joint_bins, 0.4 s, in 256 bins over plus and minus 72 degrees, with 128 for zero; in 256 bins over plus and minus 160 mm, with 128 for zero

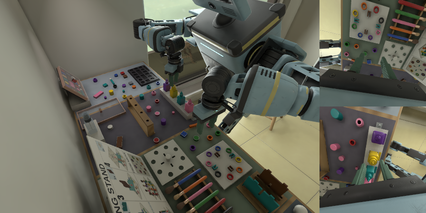R joints 123 26 -88 130 93 -91 164, 340 -64 129, 0 0 -100, -86 -51 0, 40. L joints 151 66 -112 126 -77 88 -27, 410 303 172, 0 0 -100, 100 10 0, 48. Torso joints 346. Base. Camera 728 602 666, -30 -67 -68, -90 43 -3

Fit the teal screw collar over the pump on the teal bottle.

129 138 135 128 133 123 63 92 128 128 128 128 128 128 128 112 128 128 128 128
